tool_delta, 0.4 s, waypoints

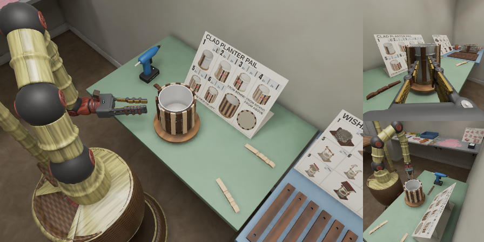R -161 849 641, 100 0 2, 2 0 -100, 27. Base. Camera 1001, 0 83 55, 100 0 0

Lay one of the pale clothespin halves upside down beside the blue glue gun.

R527562514456484504513 B500500500
